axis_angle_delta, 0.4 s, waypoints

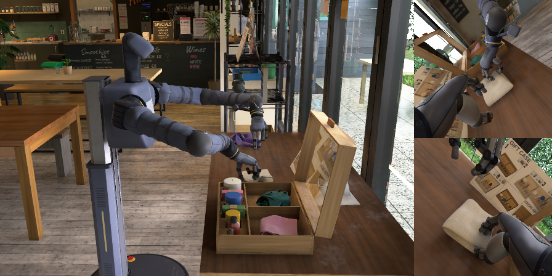R 548 -40 29, 11 3 -99, 96 25 11, 36, tips 15 21 124, 24 73 126, 6 73 125, -10 40 66, -22 39 60. L 586 114 128, 1 -11 -99, -9 99 -11, 45, tips 15 -17 124, 24 -76 125, 7 -77 125, -10 -40 66, -22 -39 59. Base. Camera 472 -1739 743, -6 95 -30, 100 6 -2

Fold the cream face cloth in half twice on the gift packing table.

right position: 0.3 0.1 0.0; rotation: 0.44 -0.90 -0.01 0.4; gripper: 2.6; thumb: 0.0 0.4 0.0; index: 0.0 -0.5 0.0; middle: 0.0 -0.4 0.0; little: 0.0 0.0 0.0
left position: 0.0 0.0 0.0; gripper: 4.5; thumb: 0.0 0.0 0.0; index: 0.0 0.0 0.0; middle: 0.0 -0.1 0.1; ring: 0.0 0.0 0.0; little: 0.0 0.0 0.0
base: 0.0 0.0 0.0
